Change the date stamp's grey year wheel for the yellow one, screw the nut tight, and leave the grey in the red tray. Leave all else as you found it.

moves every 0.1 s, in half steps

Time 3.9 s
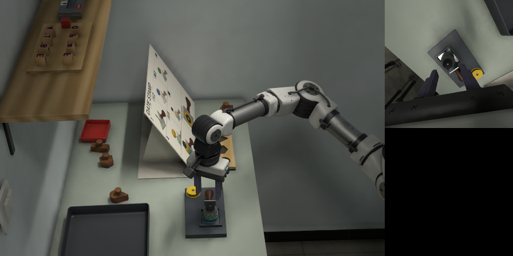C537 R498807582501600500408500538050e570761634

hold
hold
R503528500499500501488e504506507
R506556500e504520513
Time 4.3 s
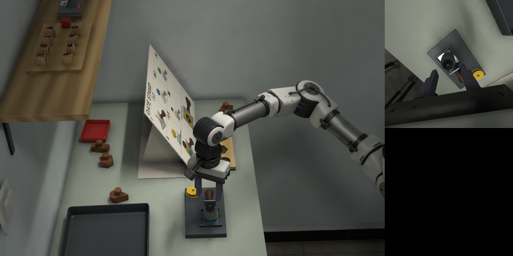C537 R499811582500600500408500538050e571761634

R504560501e501526513
R503546500e498520507
R501526499
hold
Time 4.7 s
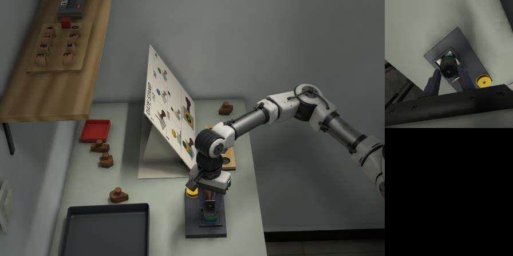C537 R499819582500600500408500538038e571766636

hold
R500500500500500500478
hold
hold
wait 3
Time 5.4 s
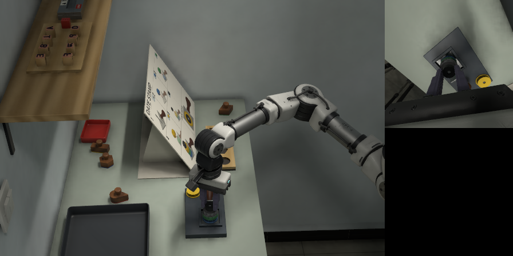C537 R499819582500600500408500538026e571766636

R500500500500454500500
R499500501501408501500e499516504
R499500501501388501500
R499500501501386501500e497518503
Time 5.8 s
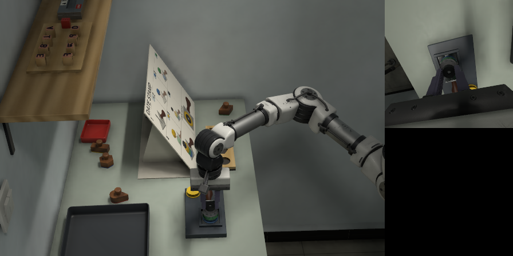C537 R499819582500600500401500486026e570769636

R499500501500386503500
R499500501500388503500e496518501
R497500500501388501500
R497500500500388503500e494516500
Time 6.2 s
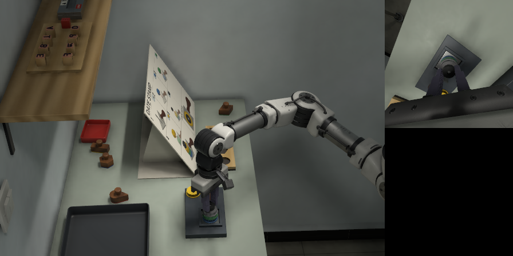C537 R499819582501600500444500417026e569773637

R497500500500386503500
R499500499500386503500e499512501
R499500499500388503500
R499500499500388503500e497512500
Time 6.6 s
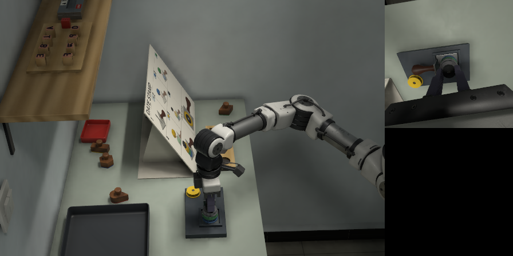C537 R499819582501600500524500403026e568776637

R499500499500386503500
R499500499500386503500e497512500
R499500499500388503500
R499500499499388501500e503508503
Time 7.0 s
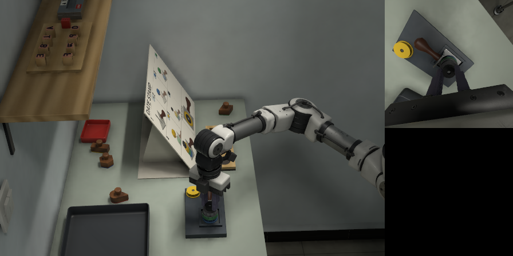C537 R499819582501600501588500453026e568779637

R499500499499386501500
R500500500500386503500e506486503
R500500500500388503500e508474503
R500500500500388503500
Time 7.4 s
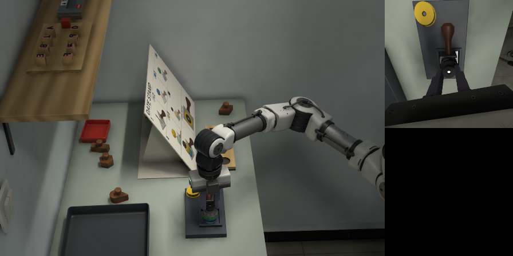C537 R499819582500600500594500534026e569777637

R500500500501388501500e496510499
R500500500501386501500
R500500500500386503500e497510500
R499500501500388503500
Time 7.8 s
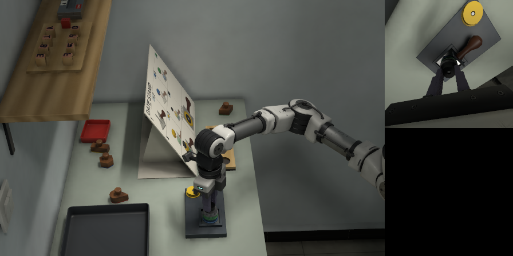C537 R499819582500600500537500593026e568779637

R499500501501388501500e501504501
R500500500501394501511
R500500500501434501500
R500500500499476501500
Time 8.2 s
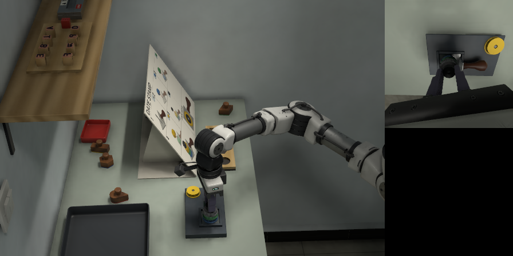C537 R499819582500600500469500595026e568781637

hold
R499500501500500500500
hold
hold
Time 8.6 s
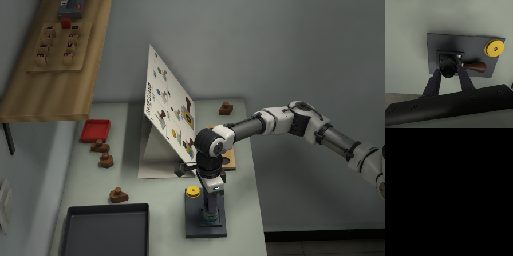C537 R499819582500600500467500594037e568781637

hold
R500500497500546500500e508472503
R500500497500594500500e510456502
R500498500499612499500e510462502
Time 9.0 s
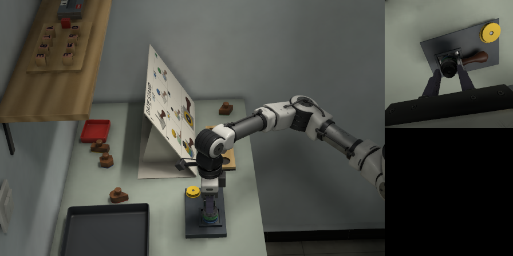C537 R499819582500600500511500599037e569776637

R500500500499612499500
R500500500499612499500
R500502500499612499500e501486499
R500500500499612499500
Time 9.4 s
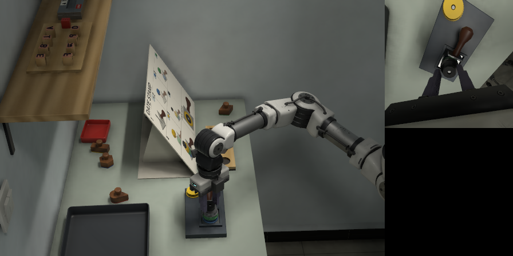C537 R499819582500600500581500559037e569773637

R500500500500614497500e501480496
R500500500500614497500
R500500500500612500500e507476499
R500500500500612500500
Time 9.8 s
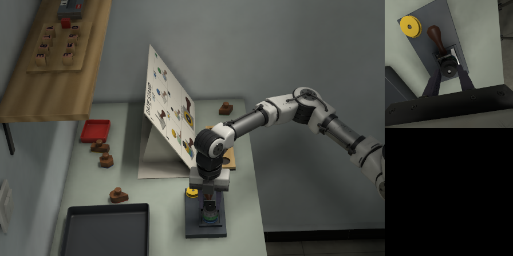C537 R499819582500600500598500480037e570768636

R500500500499612499500
R500500500499612499500
R500500500499612499500
R500500500499614499500e501484496
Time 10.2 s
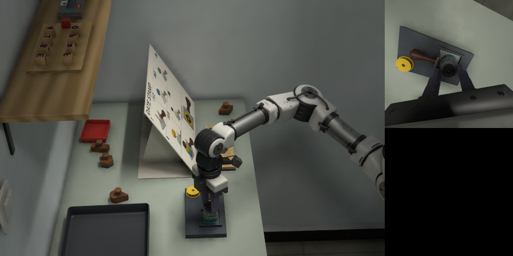C537 R499819582500600500551500414037e571766636

R500500500499614499500
R501500501499612499500e506474494
R500500500499612499500
R500498500500612497500
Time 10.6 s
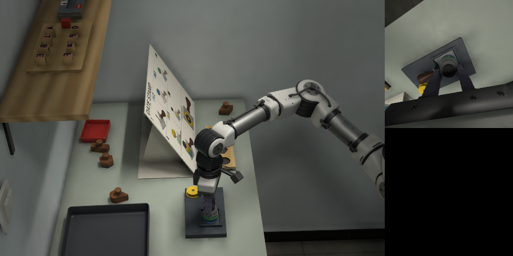C537 R499819582500600500470500405037e572761635

R500500500499612499500e501494499
R500500500499614499500e499510504
R500500500499614499500
R500500500500612500500
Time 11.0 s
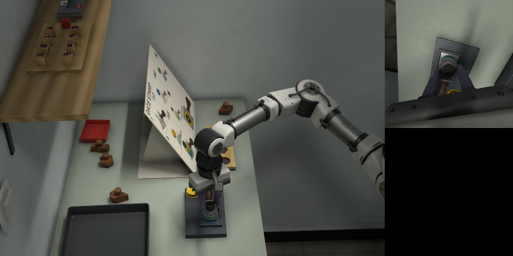C537 R499819582500600500409500459037e572761635

R500500500500612500500e499506501
R500500500499612499500
R500502500499604499500
R500500500500566500500
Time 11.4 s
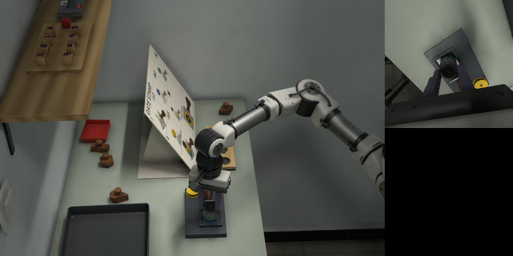C537 R499819582500600500406500534037e572761635

R500498500500526500500
Re500492497
R500500500500500500479
R500500500500498500500
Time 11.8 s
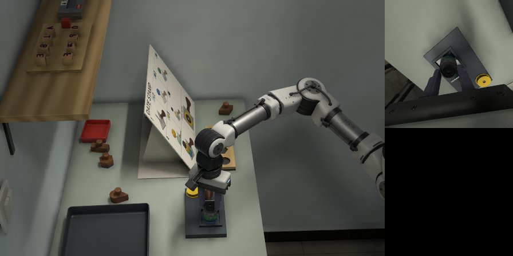C537 R499819582499600500408499539037e572759635

hold
hold
hold
hold
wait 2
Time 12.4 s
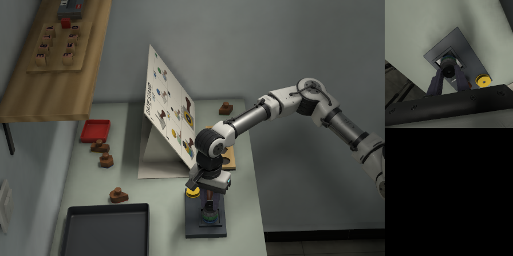C537 R499819582500600500408500538026e572760635

R500500500500454500500
R500500500501408501500e496520504
R500500500501388501500
R500500500501388501500e497522506
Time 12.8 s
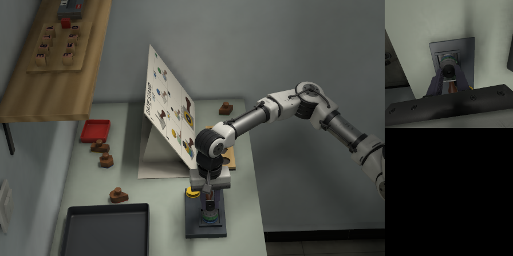C537 R499819582500600500403500475026e572763636

R500498500501388501500
R499498501500386500500e494522503
R499500501501386501500
R499500499500388503500e497516503
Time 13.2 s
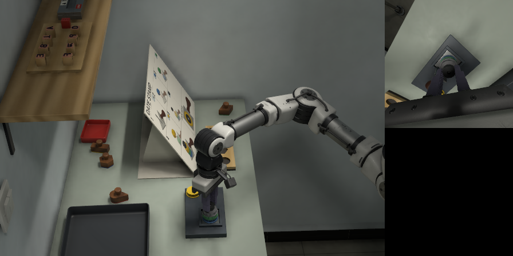C537 R499819582500600500454500411026e570769637

R500500500501388501500
R500500500501388501500
R500498500501386501500e494518500
R499498501501386501500
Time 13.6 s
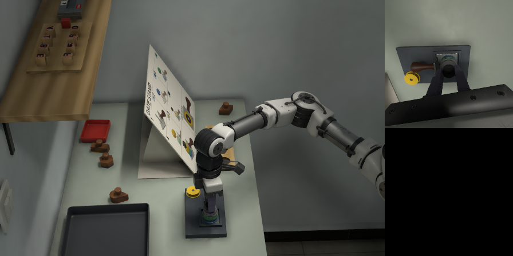C537 R499819582501600500535500406026e569773637

R499498501501388501500e497510500
R499500499500388503500
R499498499500386503500e497512500
R499498499500386503500
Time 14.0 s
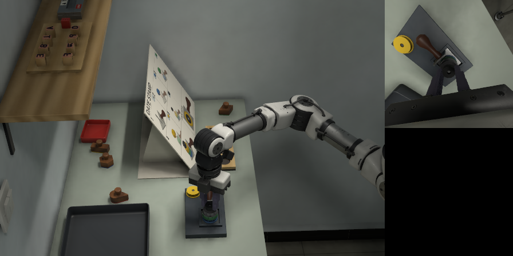C537 R499819582501600500593499463026e569776637

R500498500500388503500e497510500
R500498500501388504500
R499500499501388504500e501506501
R499500499500386503500
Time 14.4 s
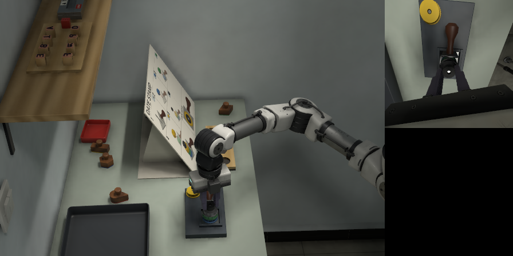C537 R499819582500600501590499544026e568778637

R499500499500386503500e497512500
R499500501500388503500e501492501
R500500500500388503500e508476503
R500500500501388501500
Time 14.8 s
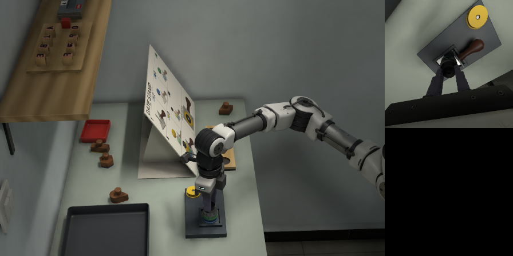C537 R499819582500600500528500596026e569777637

R500500500501386501500e501504501
R500500500499394501511
R500500500499434501500
R500500500500476500500
